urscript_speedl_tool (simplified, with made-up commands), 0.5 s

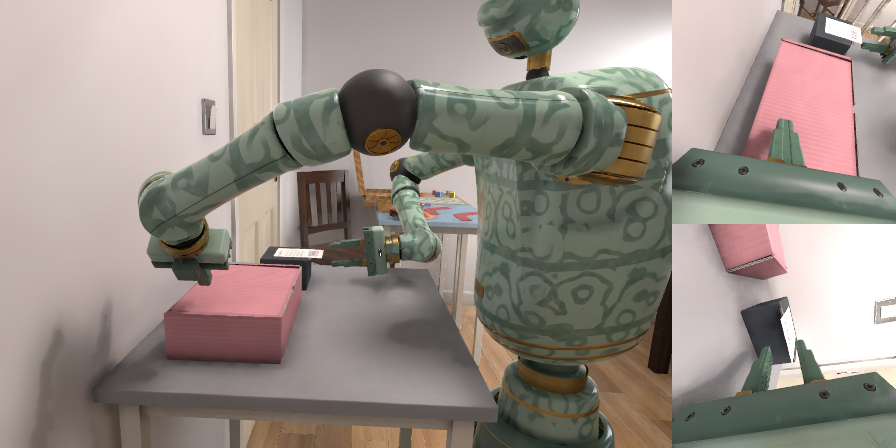R 6 294 1088, -99 13 3, -13 -99 2, 34. L -213 245 742, -1 70 71, 100 1 1, 0. Base. Camera 369, 0 20 98, 100 -2 0

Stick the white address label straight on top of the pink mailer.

right: speedl(in_tool([0.000, 0.009, 0.057, 0.00, 0.00, 0.00]), a=5)
right: rq_move(255)
left: speedl(in_tool([0.000, 0.000, 0.000, 0.00, 0.00, 0.00]), a=5)
left: rq_move(255)
set_base([0.000, 0.000, 0.000])
